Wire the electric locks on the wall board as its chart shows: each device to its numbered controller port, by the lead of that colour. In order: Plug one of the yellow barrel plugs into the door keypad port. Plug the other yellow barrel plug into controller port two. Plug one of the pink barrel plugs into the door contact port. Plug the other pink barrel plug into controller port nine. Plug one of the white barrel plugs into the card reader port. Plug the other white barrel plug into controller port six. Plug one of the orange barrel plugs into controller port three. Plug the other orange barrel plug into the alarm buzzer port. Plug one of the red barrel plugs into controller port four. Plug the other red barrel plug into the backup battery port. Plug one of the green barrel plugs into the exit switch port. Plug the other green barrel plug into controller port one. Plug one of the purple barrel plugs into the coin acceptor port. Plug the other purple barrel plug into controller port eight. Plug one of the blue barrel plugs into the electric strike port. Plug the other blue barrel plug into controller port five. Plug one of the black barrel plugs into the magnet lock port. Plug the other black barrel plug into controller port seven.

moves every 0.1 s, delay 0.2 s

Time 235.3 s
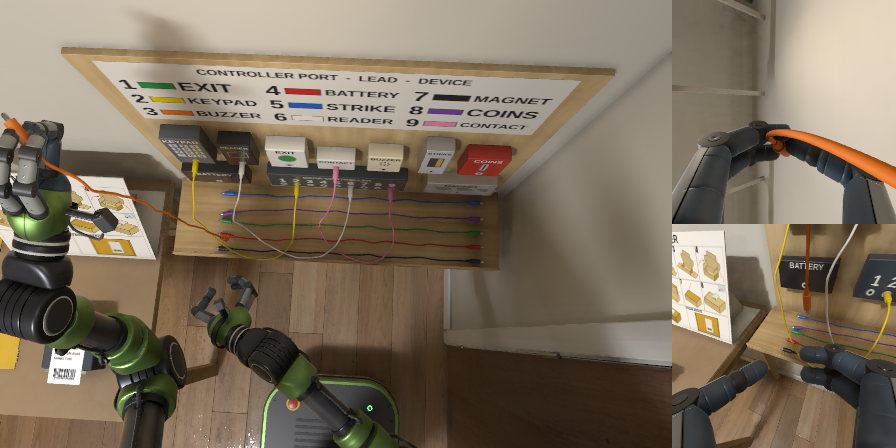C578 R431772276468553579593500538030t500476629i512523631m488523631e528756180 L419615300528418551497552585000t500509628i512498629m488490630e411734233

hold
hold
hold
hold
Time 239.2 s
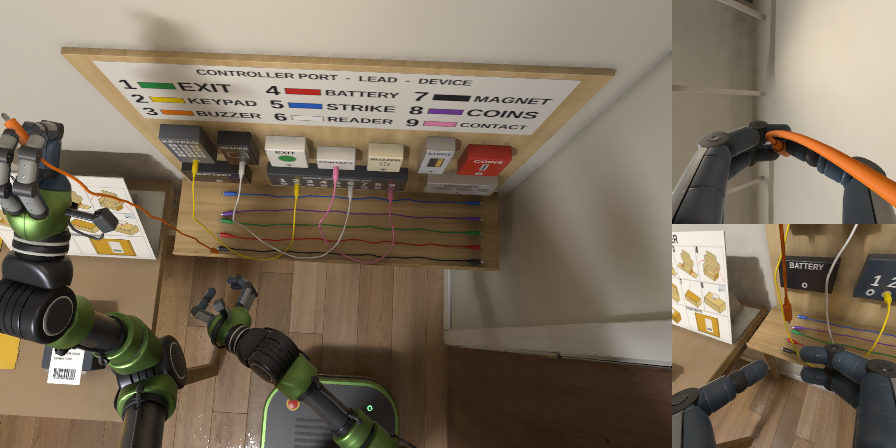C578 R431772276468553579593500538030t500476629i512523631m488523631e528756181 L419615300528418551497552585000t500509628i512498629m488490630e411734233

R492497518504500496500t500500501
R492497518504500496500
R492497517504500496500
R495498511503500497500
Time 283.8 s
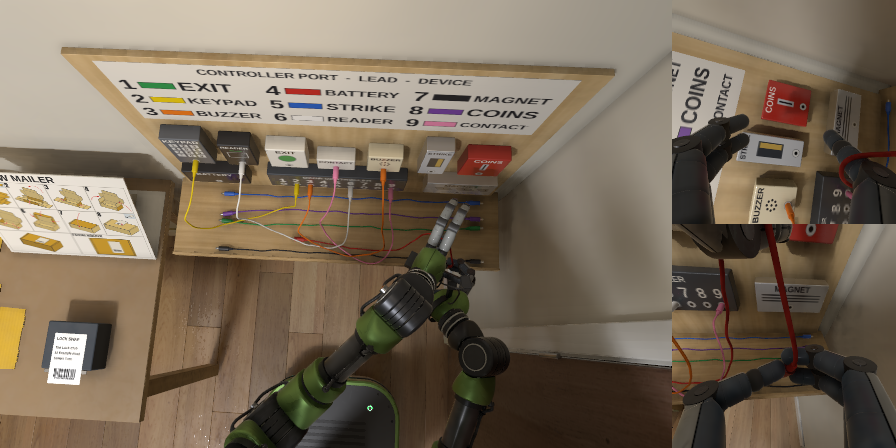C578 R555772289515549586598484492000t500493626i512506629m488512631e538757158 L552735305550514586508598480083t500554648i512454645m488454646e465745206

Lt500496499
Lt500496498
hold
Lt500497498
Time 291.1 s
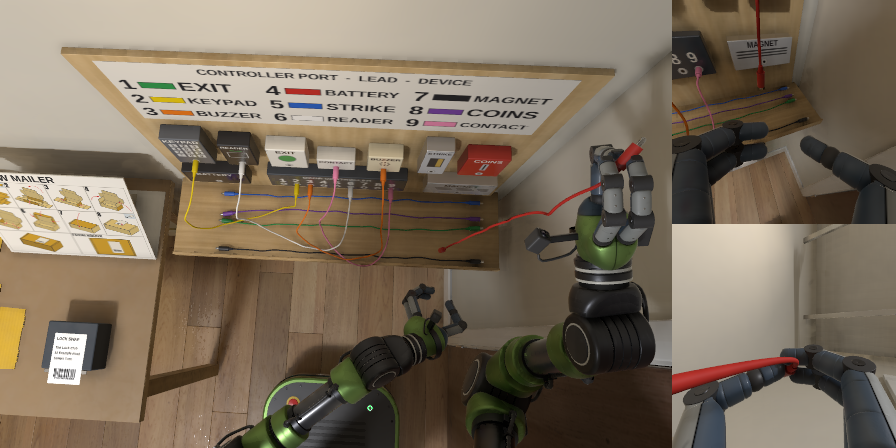C578 R566615293478418553489448415000t500493626i512505629m488512631e566734225 L550772270539553575588501453030t500524629i512477630m488477630e445756184

hold
hold
hold
hold
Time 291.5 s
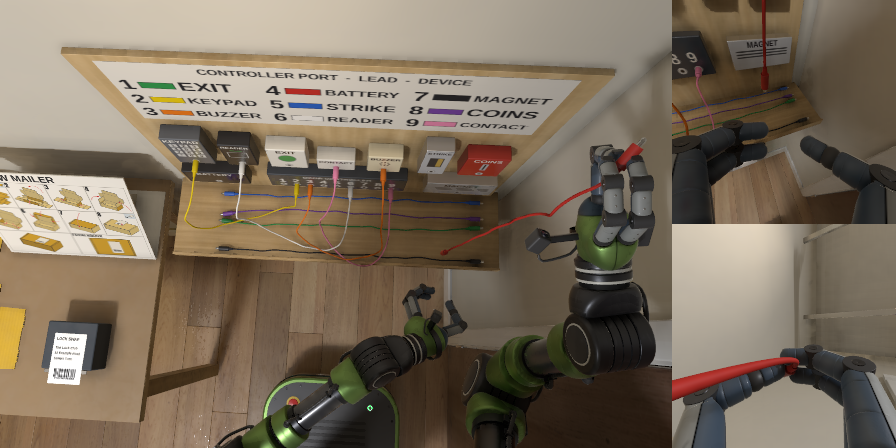C578 R566615293478418553489448415000t500493626i512505629m488512631e566734225 L551772270539553575588501453030t500524629i512477630m488477630e445756184

hold
hold
hold
hold
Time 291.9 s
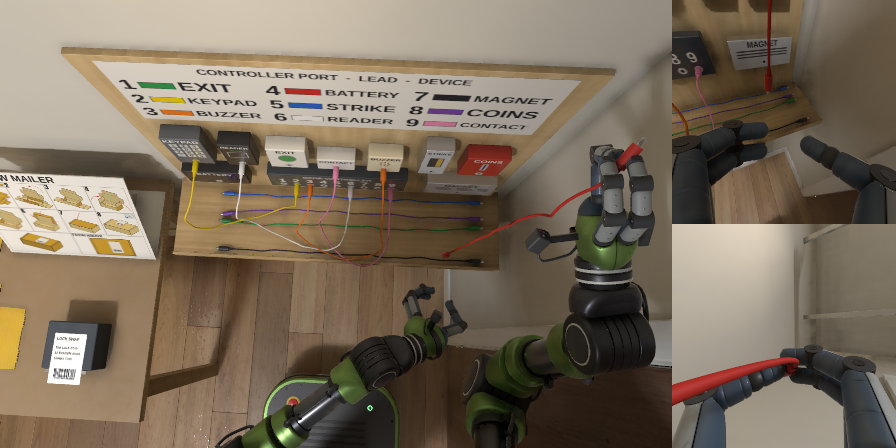C578 R566615293478418553489448415000t500493626i512505629m488512631e566734225 L551772270539553575588501453030t500524629i512477630m488477630e445756184

hold
hold
hold
hold
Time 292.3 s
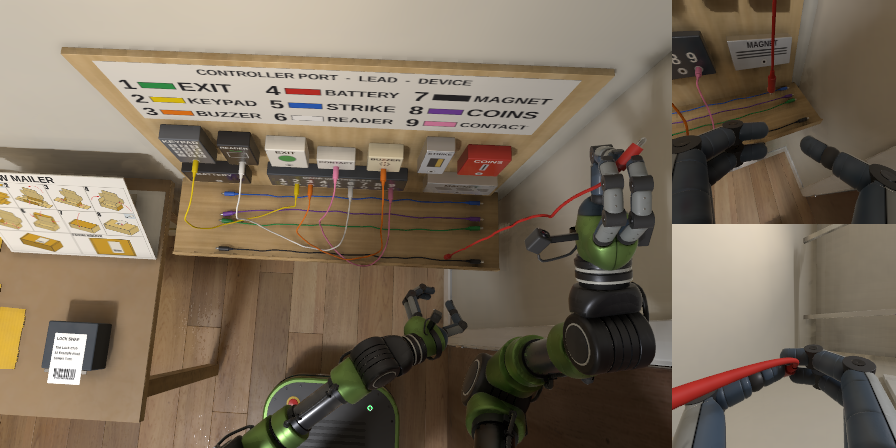C578 R566615293478418553489448415000t500493626i512505629m488512631e566734225 L551772270539553575588501453030t500524629i512477630m488477630e445756184

hold
hold
hold
hold
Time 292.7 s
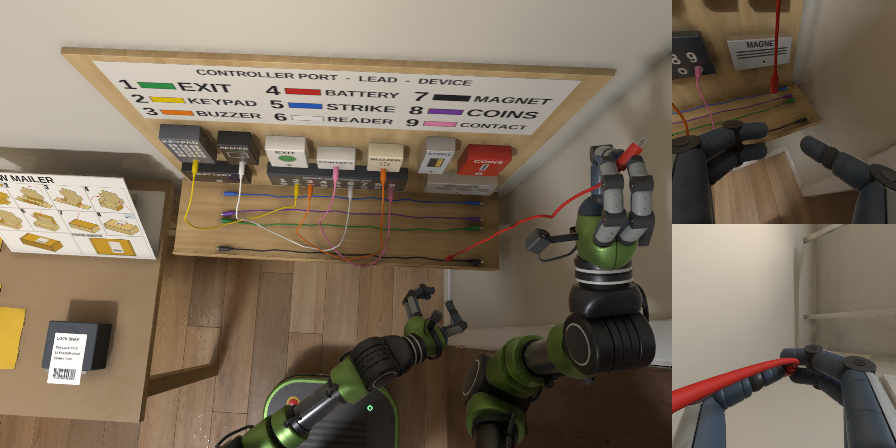C578 R566615293478418553489448415000t500493626i512505629m488512631e566734225 L551772270539553575588501453030t500524629i512477630m488477630e445756184

hold
hold
hold
hold
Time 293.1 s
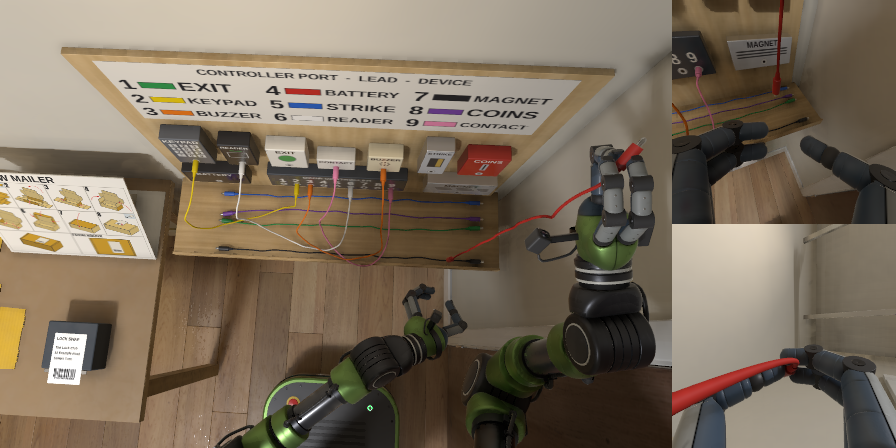C578 R566615293478418553489448415000t500493626i512505629m488512631e566734225 L551772270539553575588501453030t500524629i512477630m488477630e445756184

hold
hold
hold
hold
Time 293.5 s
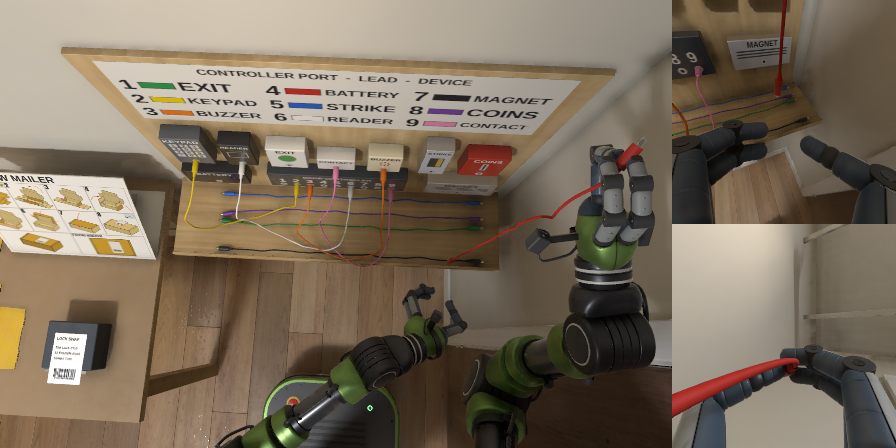C578 R566615293478418553489448415000t500493626i512505629m488512631e566734225 L551772270539553575588501453030t500524629i512477630m488477630e445756184

hold
hold
hold
hold
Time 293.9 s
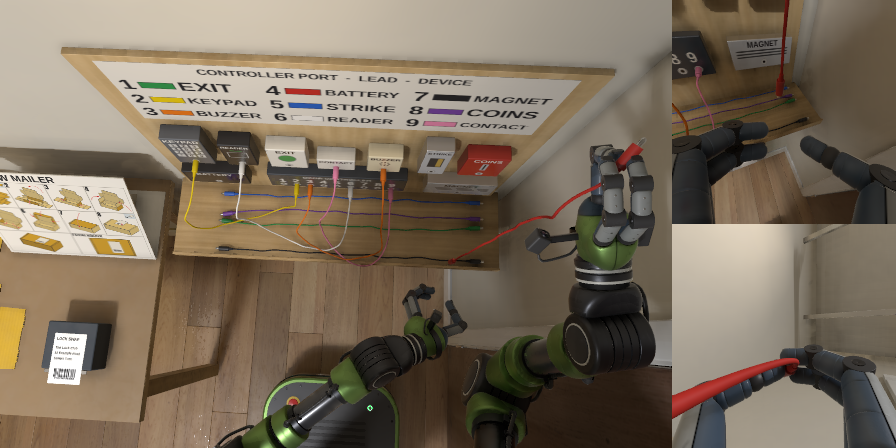C578 R566615293478418553489448415000t500493626i512505629m488512631e566734225 L551772270539553575588501453030t500524629i512477630m488477630e445756184

hold
hold
hold
hold
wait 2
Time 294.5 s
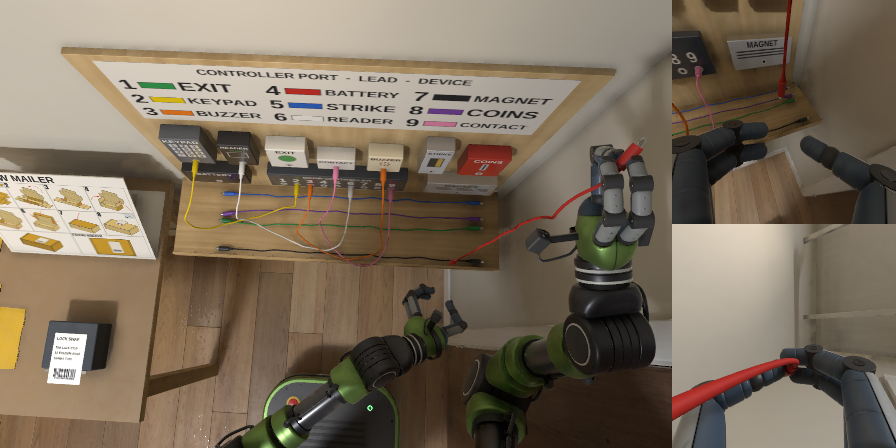C578 R566615293478418553489448415000t500493626i512505629m488512631e566734225 L551772270539553575588501453030t500524629i512477630m488477630e445756184

hold
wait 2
L504498505501500501500t500499500
L508497511503500502500t500497499i500502500m500502500
L512497515504500503500t500499500i500501500m500501500
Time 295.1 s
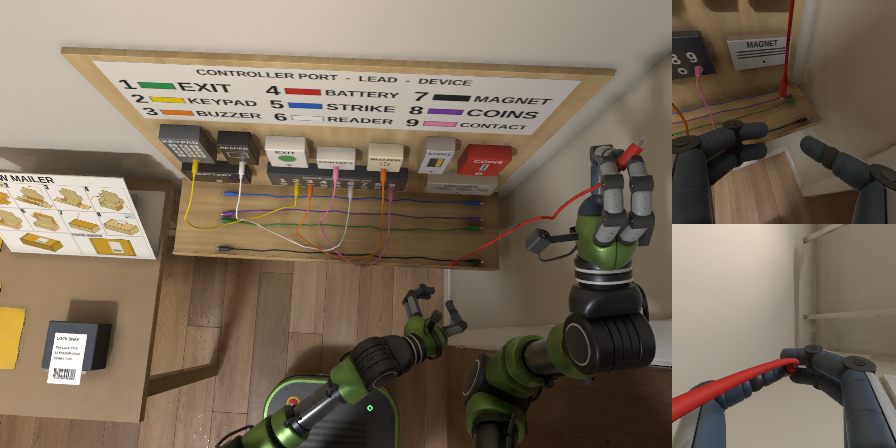C578 R566615293478418553489448415000t500493626i512505629m488512631e566734225 L551772270539553575588501453030t500524629i512477630m488477630e445756185

L513497516504500503500t500497499i500502500m500502500
L513497516504500503500t500501501i500500501m500500501
L512496515504500503500t500501501
L508497510
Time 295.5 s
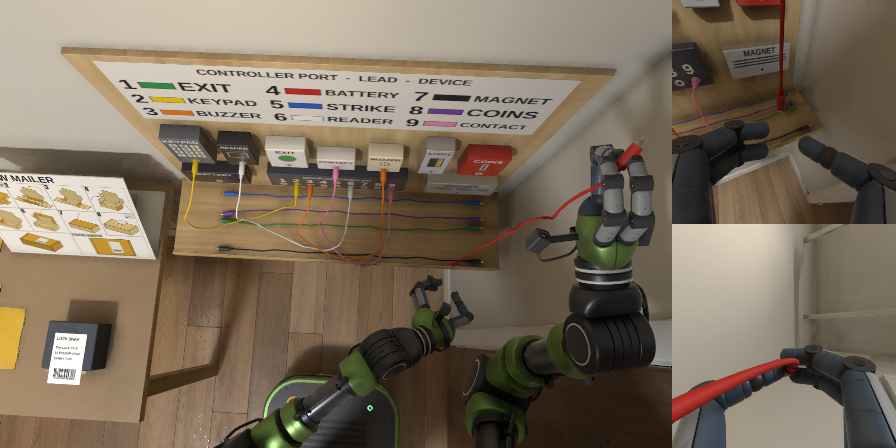C578 R566615293478418553489448415000t500493626i512505629m488512631e566734225 L555772275538551577588506453027t500522629i512478630m488478630e449755188

L504497505502500501500
L500499501
hold
hold
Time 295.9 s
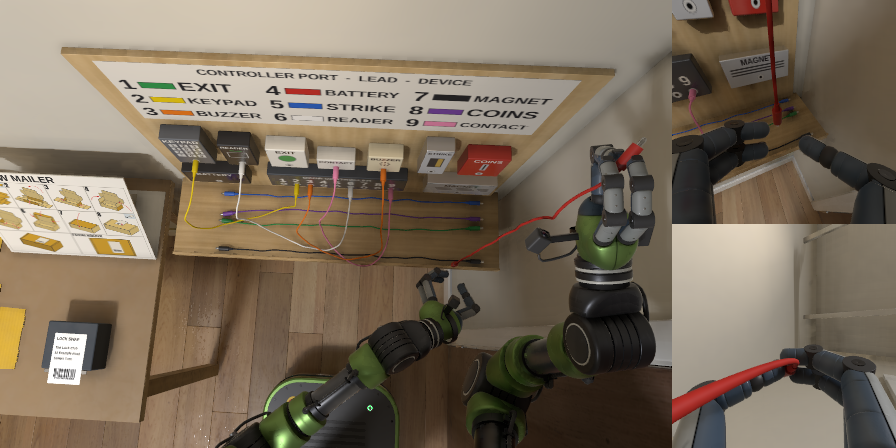C578 R566615293478418553489448415000t500493626i512505629m488512631e566734225 L558771279536550579588509454028t500523630i512478631m488478631e454753191

hold
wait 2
L500500508503500501500t500499500i500501500m500501500
L502500516505500501500
L504500519
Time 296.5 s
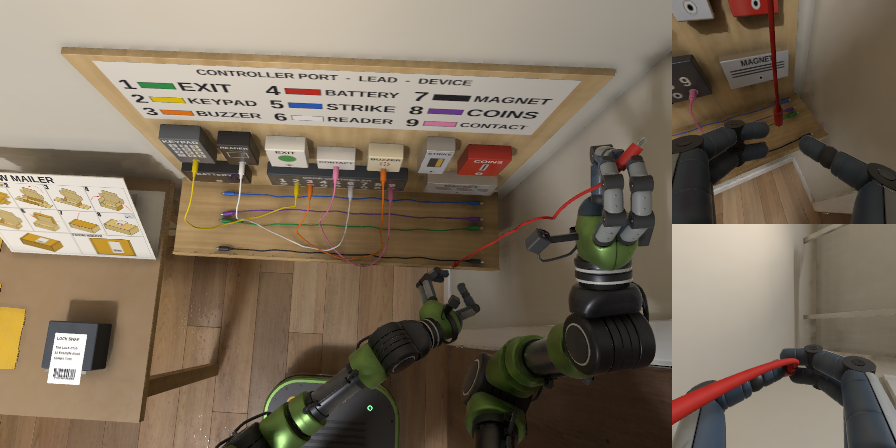C578 R566615293478418553489448415000t500493626i512505629m488512631e566734225 L557771279536550579588509454028t500523630i512478631m488478631e454753191

L504499517
L505499514501500500500
L505498512
L504499507
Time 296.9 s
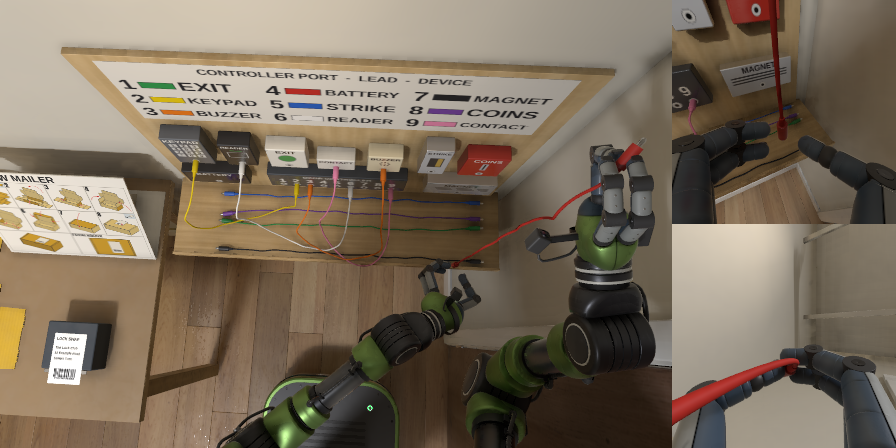C578 R566615293478418553489448415000t500493626i512505629m488512631e566734225 L559771285536547581588512454027t500522630i512479631m488479631e456752194

hold
hold
Lt500496500i500504500m500505500
Lt500495500i500505500
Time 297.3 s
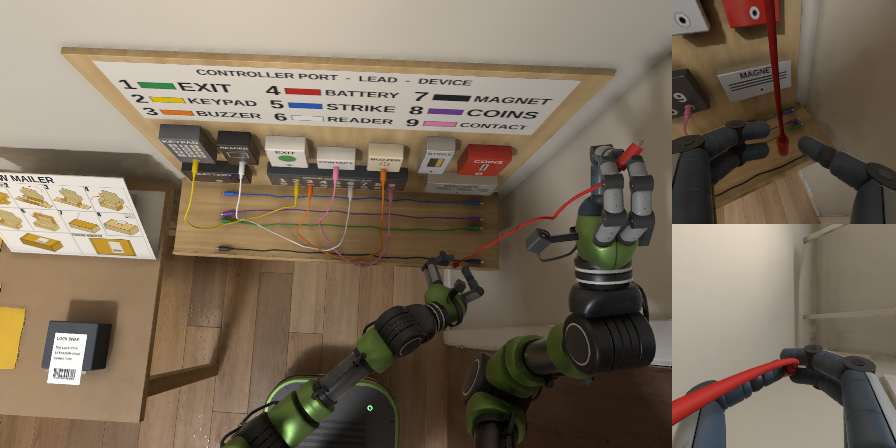C578 R566615293478418553489448415000t500493626i512505629m488512631e566734225 L561771288536546581588512454027t500522630i512479631m488479631e458751196

Lt500495500i500505500m500506500
Lt500495500i500505500m500506500
Lt500495500i500505500m500506500
Lt500495500i500505500m500506500
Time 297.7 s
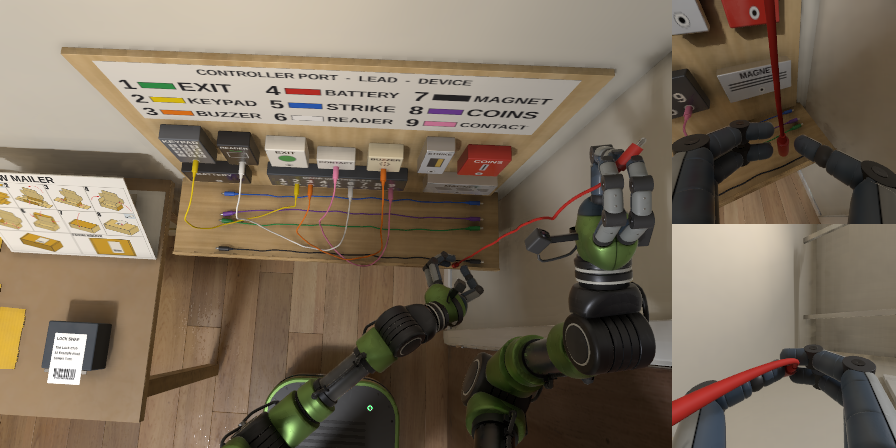C578 R566615293478418553489448415000t500493626i512505629m488512631e566734225 L561771288536546581588512454018t500518630i512483631m488483631e458751196

Lt500495500i500505500m500506500
Lt500497500i500505500m500503500
Lt500500499i500503500m500500499
Lt500494495i500504497m500506496
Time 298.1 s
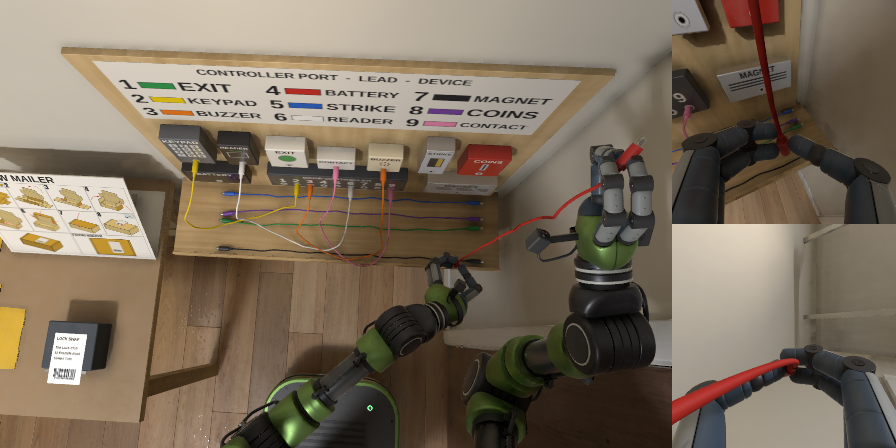C578 R566615293478418553489448415000t500493626i512505629m488512631e566734225 L561771288536546581588512454006t500512630i512489631m488490632e458751196

Lt500488492i500507495m500510494
Lt500484489i500510493m500513492
Lt500487492
Lt500488492m500514492
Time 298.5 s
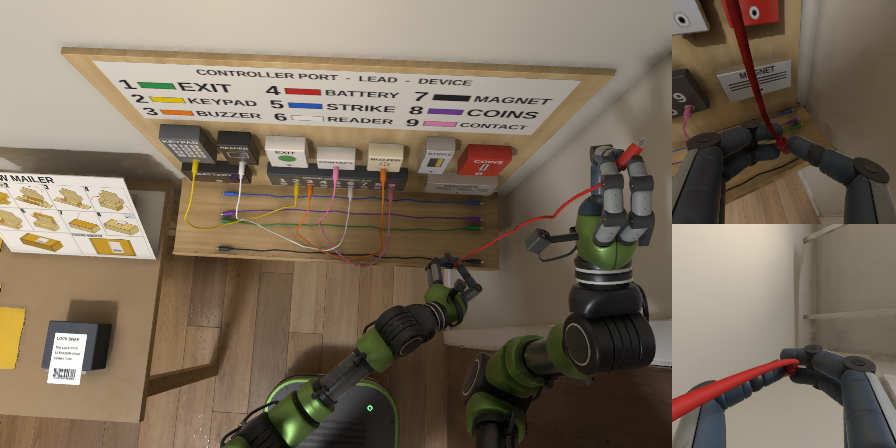C578 R566615293478418553489448415000t500493626i512505629m488512631e566734225 L561771288536546581588512454001t500509627i512492629m488490631e458751196

hold
Li500506497
hold
hold
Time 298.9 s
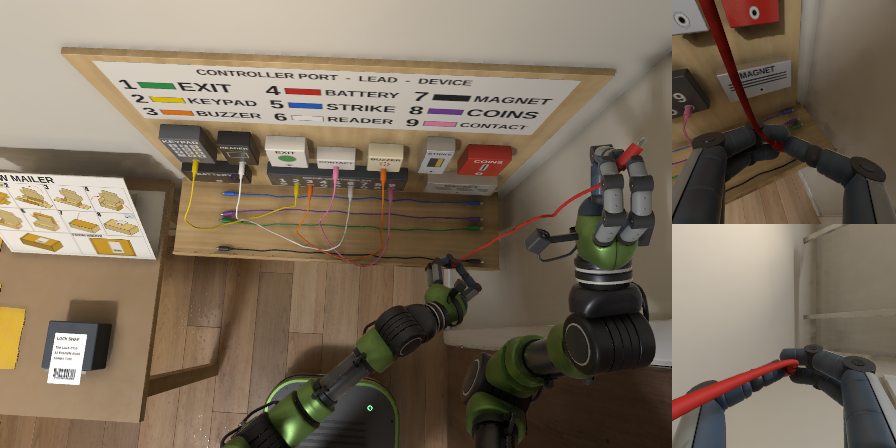C578 R566615293478418553489448415000t500493626i512505629m488512631e566734225 L561771288536546581588512454000t500508627i512495628m488489631e458751196

hold
hold
hold
hold
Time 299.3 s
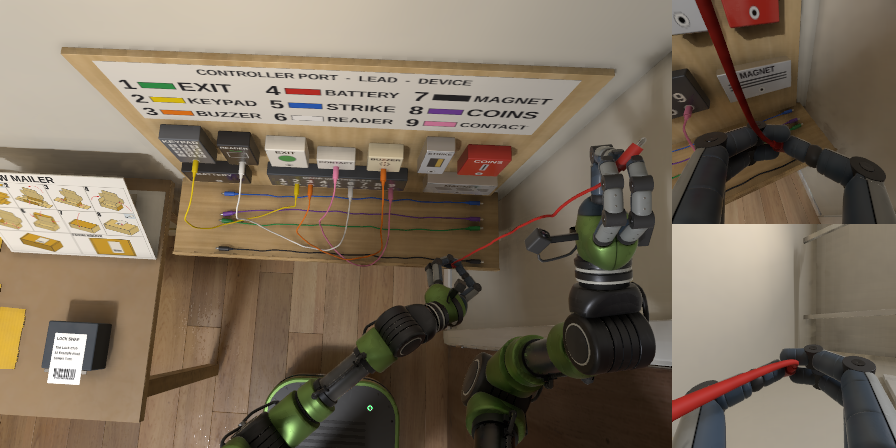C578 R566615293478418553489448415000t500493626i512505629m488512631e566734225 L561771288536546581588512454000t500508627i512497627m488489631e458751196

R489518500498500501500
R480538501495500501500 L496498499502500501500
R473553502493499502500 L482495499510501506500
R470557501492499501500 L466492498520502511500
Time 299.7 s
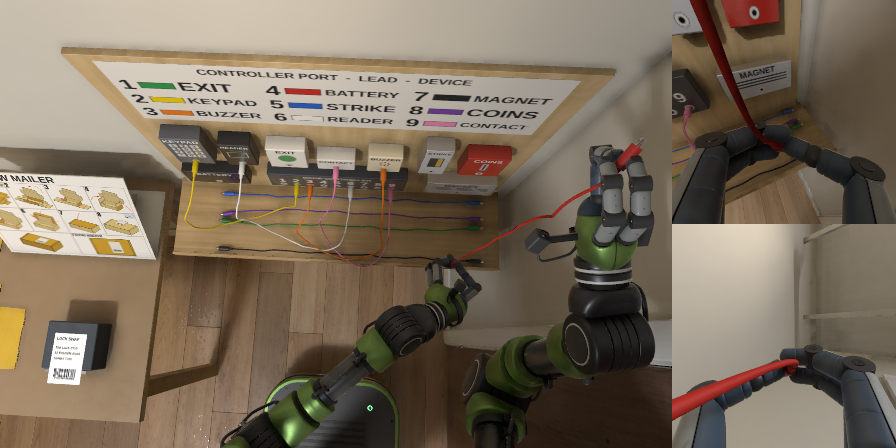C578 R566617293478418554489447416000t500493626i512505629m488512631e566735225 L561771288536546581588512454000t500507626i512497627m488489631e458751196

R469557501492499501500 L455490497526503515500
R470558501492499500500 L450489497529503518500
R471558502492499500500 L449488498529503519500
R472559502492499500500 L448489499529504520500
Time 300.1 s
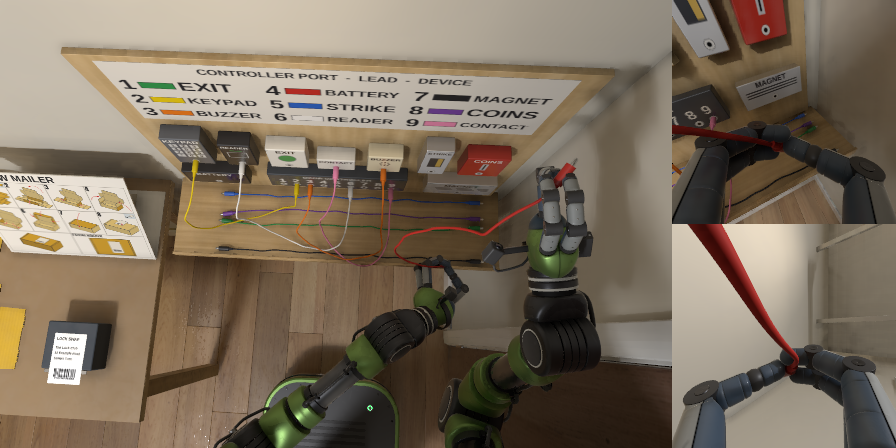C578 R557635294479423561490440421000t500493626i512505629m488512631e555746212 L552769288533535588585529456000t500507626i512497627m488489631e452753192

R472559503492499499500 L447491500528504521500
R471558502492499498500 L444493501527504523500
R471558502492499497500 L441495503526503524500
R471558502491498497500 L438497504524503525500
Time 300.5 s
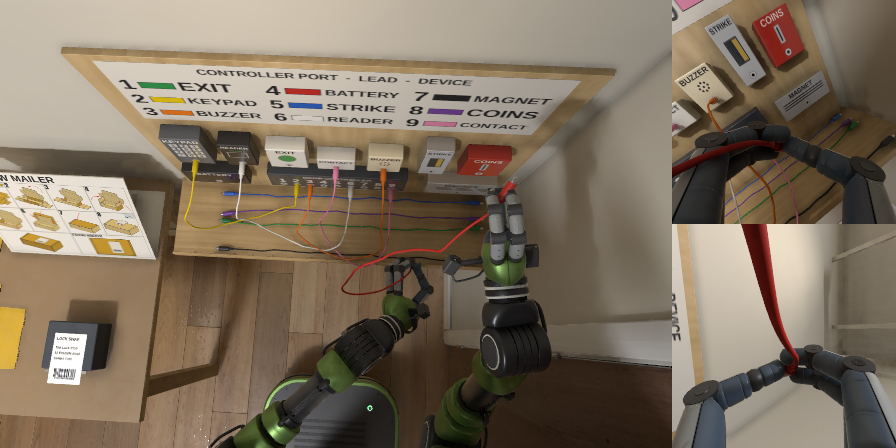C578 R546658295479430568491432427000t500493626i512505629m488512631e546755192 L532765288533509594570564469000t500507626i512497627m488489631e438757181

R472558502491498497500 L436501506522503526500
R472558502491498496500 L434503508520504526500
R472558502492498496500 L433505509519504527500
R472558502492497495500 L433505510517505527500
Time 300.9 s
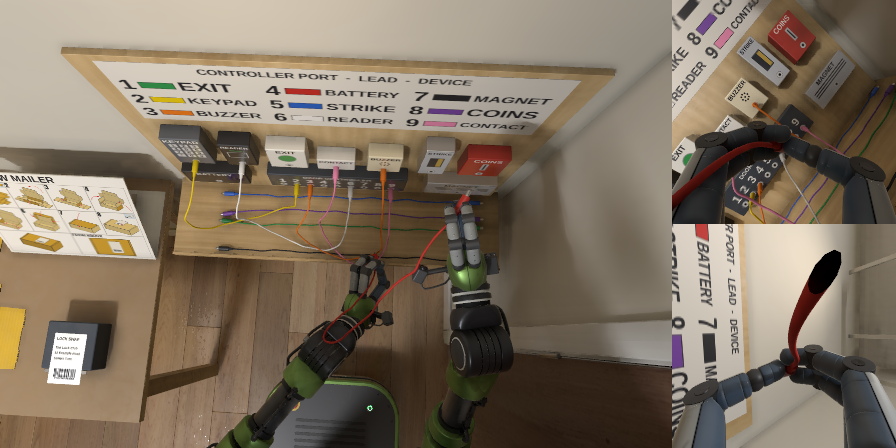C578 R538675296476437574490426433000t500493626i512505629m488512631e543757181 L514764289536495593550586485000t500508626i512497627m488489631e431758173

R472558502492497495500 L433505510516505527500
R473558502491497494500 L433505510515506527500
R473558502491497494500 L433505510514506527500
R473558503492496494500 L433505509513506528500
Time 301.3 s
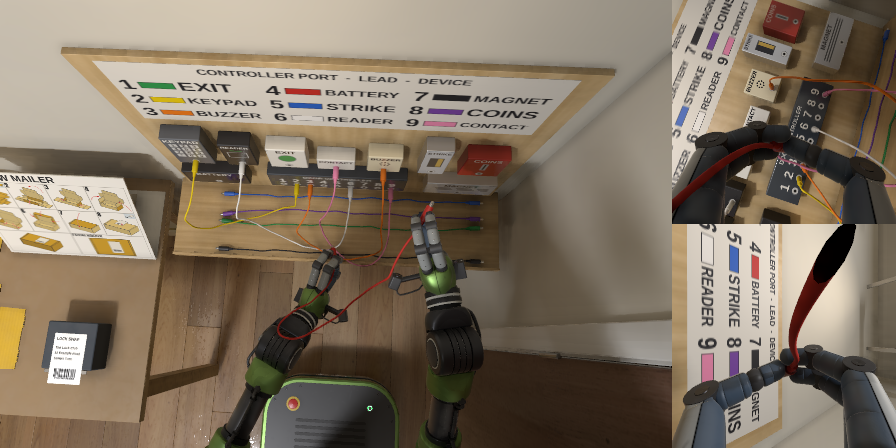C578 R527698298470446579487420441000t500493626i512505629m488512631e541758168 L489765293546489588516599504000t500508627i512497627m488489631e427757163

R473558503492496493500 L433505510512506528500
R473558503492496493500 L433505510511507528500
R473558502492495492500 L433504511510507528500
R473559502492495492500 L434505512509508529500
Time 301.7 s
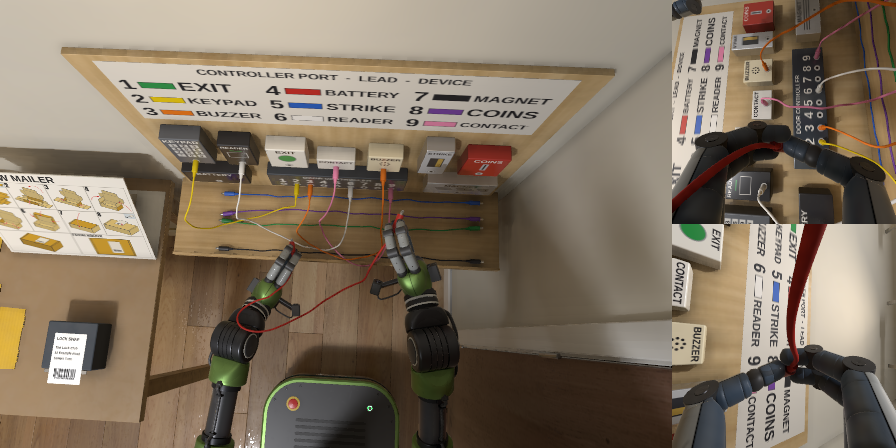C578 R519716299464455582484416447000t500493626i512505629m488512631e542758164 L470767296555492583489598517000t500508627i512497627m488489631e429757161

R473558503492494492500 L436508516508508530500
R473557504492494491500 L439512520507508531500
R472556506492493490500 L444517527505508531500
R472556508492493489500 L450523533504508531500
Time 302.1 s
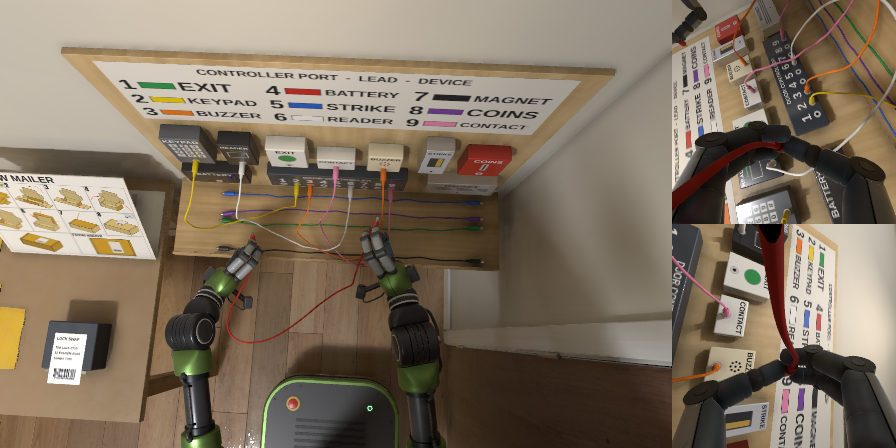C578 R510736300456466583479414454000t500493626i512505628m488512631e542757162 L448770300563503577460587530000t500508627i512497627m488489631e432757166

R471555511491492489500 L457527540502508529500
R471554514491492488500 L465530545501507527500
R470552518490490487500 L476529550500505520500
R469550522489490487500 L488526551500503513500
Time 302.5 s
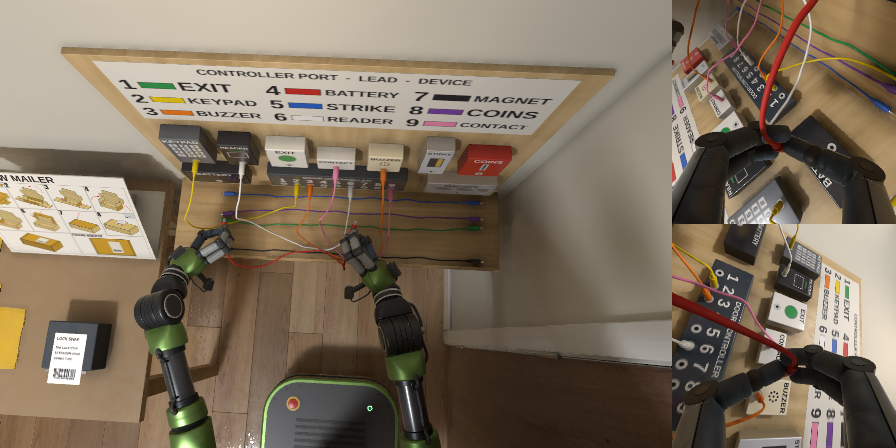C578 R499758303445482581471413461000t500493626i512505628m488512631e541758168 L428779312567524570434564540000t500508627i512497627m488489631e428757185

R470548526489489487500 L496517538500501507500
R472545530490489487500
R480539538492491490500 L501501506
R489531543494494493500
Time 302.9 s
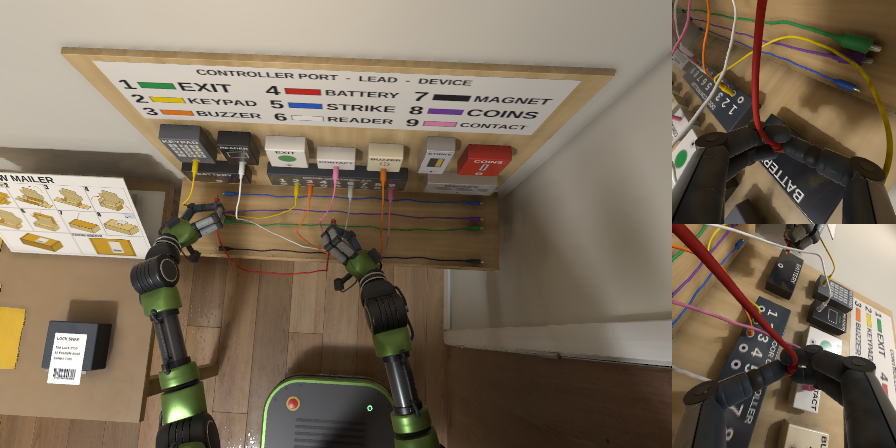C578 R489773310435498576464413466000t500493626i512505628m488512631e539757177 L423787326565534568427553543000t500508627i512497627m488489631e424754198

R496519534 L501498499
R499509519
hold
hold
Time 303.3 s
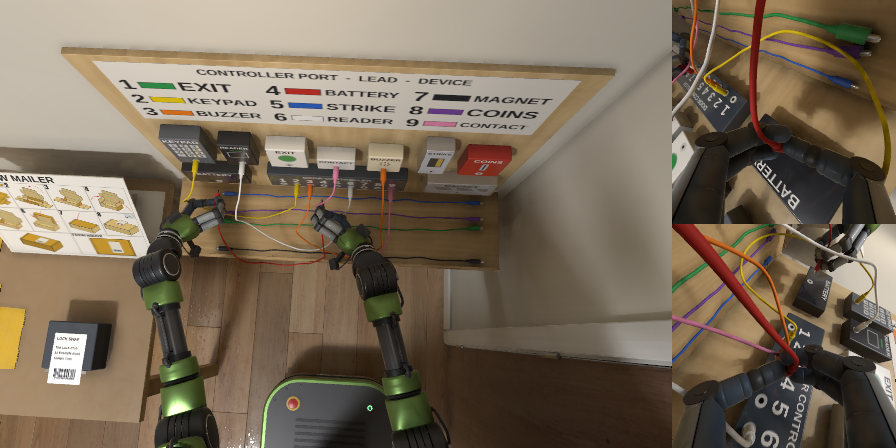C578 R484785323429509570458414469000t500493626i512505628m488512631e535754195 L423787328564535568426552543000t500508627i512497627m488489631e424754199

hold
hold
hold
hold
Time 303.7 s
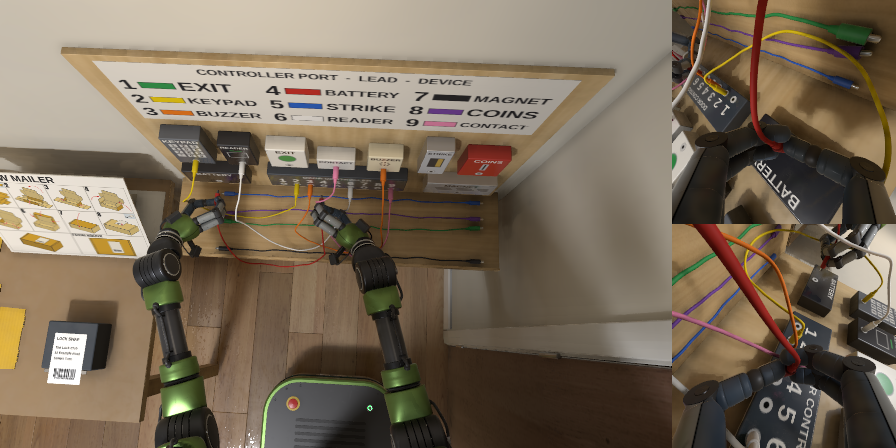C578 R483786325429510570458415470000t500493626i512505628m488512631e535753197 L423787328564535568426552543000t500508627i512497627m488489631e424754199

R501499500 L502499500
hold
hold
hold
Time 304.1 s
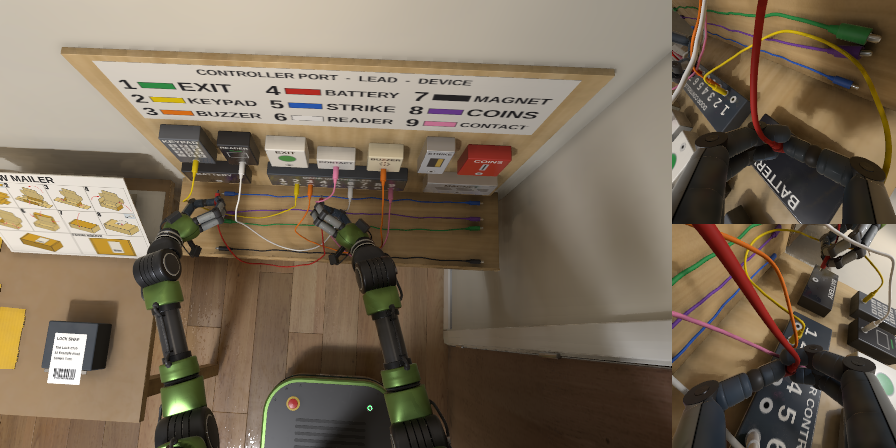C578 R483786325429510570458415470000t500493626i512505628m488512631e535753197 L423787328564535568426553543000t500508627i512497627m488489631e424754199

hold
R501500499
R501500501501501501500 L500500501
R502499506502502502500 L501500506499499500500
R503499510503502502500 L501499510
R503499512503502502500 L501499512499499500500
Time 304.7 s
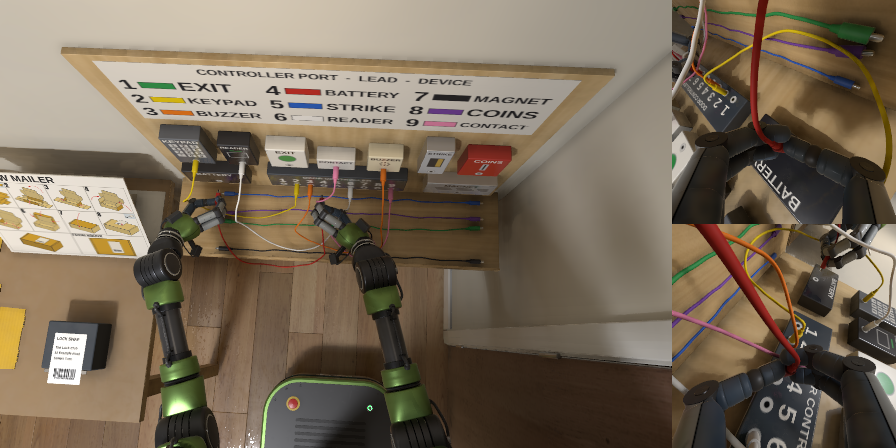C578 R484786325430510570458414470000t500493626i512505628m488512631e535753197 L424787329564535568426553543000t500508627i512497627m488489631e424754200

R503499511503502501500 L501499511499499500500
R502499509 L501499508
R502500506 L501499505
R501500505 L500499504
